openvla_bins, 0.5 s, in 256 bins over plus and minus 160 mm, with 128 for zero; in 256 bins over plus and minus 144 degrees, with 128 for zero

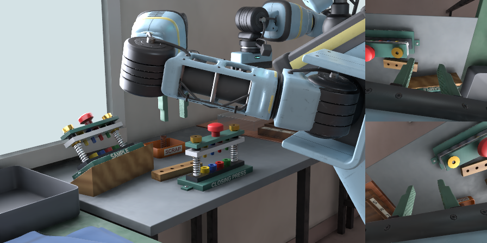R 191 -75 1660, 1 98 21, -83 13 -54, 46. L -21 -18 1440, 3 97 23, -81 16 -56, 46. Base. Camera 518, -2 -97 -23

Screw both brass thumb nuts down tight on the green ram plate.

129 127 129 128 128 128 107 127 128 127 128 128 128 107 128 128 128
